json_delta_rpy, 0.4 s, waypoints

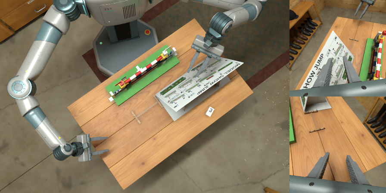R 738 -246 924, 7 62 -78, 99 -13 -1, 54. L 510 262 1152, 49 -41 -77, -65 -76 0, 34. Base. Camera 727 -33 2292, -14 4 -99, 24 97 1

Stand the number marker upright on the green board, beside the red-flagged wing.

{"right": {"position": {"x": 62.1, "y": -14.1, "z": -30.4}, "rotation": {"roll": 1.1, "pitch": -0.6, "yaw": -4.1}}, "left": {"position": {"x": 0.1, "y": 0.3, "z": -0.2}, "rotation": {"roll": 0.0, "pitch": 0.1, "yaw": 0.0}}, "base": {"forward": -0.2, "left": -0.2, "turn_left": 0.0}}
